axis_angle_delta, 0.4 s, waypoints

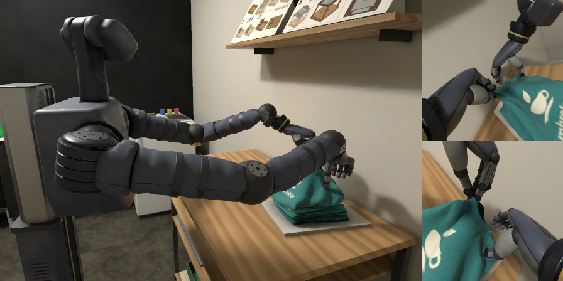R 772 -6 935, 14 21 -97, 78 58 24, 60, tips 15 10 124, 21 84 125, 4 84 125, -13 85 122, -28 87 109. L 735 77 988, 26 -23 -94, -77 54 -35, 0, tips 15 -45 125, 22 -55 127, 5 -44 124, -13 -46 122, -28 -48 109. Base. Camera 204 -758 1300, 19 95 -26, 98 -20 -1

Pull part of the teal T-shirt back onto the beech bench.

right position: -0.2 0.2 -1.0; rotation: 0.32 0.91 -0.26 0.4; gripper: 5.9; thumb: 0.0 0.0 0.0; index: 0.0 0.0 0.0; middle: 0.0 0.0 0.0; ring: 0.0 0.0 0.0
left position: 0.0 0.0 0.0; rotation: 0.92 -0.21 0.32 0.2; thumb: 0.6 -4.1 -2.4; index: -0.3 2.7 -1.3; middle: 0.0 0.8 -0.5; ring: 0.0 0.0 0.0; little: 0.0 0.0 0.0
base: 0.0 0.0 0.1
